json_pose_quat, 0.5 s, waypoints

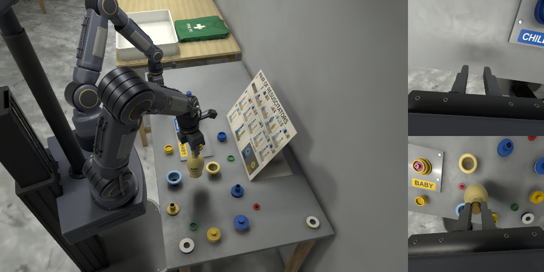R 365 -141 943, 12 0 -99, 5 -100 1, 16. L 402 379 832, 0 0 -100, -18 -98 0, 27. Base. Camera 94 -796 1749, 30 63 -72, 90 -44 -1
{"right": {"position": [0.365, -0.141, 0.943], "rotation": [0.002, 0.998, 0.023, 0.059], "gripper": 0.016}, "left": {"position": [0.402, 0.379, 0.832], "rotation": [0.001, 0.996, -0.088, -0.001], "gripper": 0.027}, "base": [0.000, 0.000, 0.000]}

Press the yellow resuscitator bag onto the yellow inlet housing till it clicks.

{"right": {"position": [0.438, 0.011, 0.961], "rotation": [-0.002, 0.995, 0.081, 0.057], "gripper": 0.014}, "left": {"position": [0.402, 0.380, 0.832]}, "base": [0.000, 0.000, -0.001]}
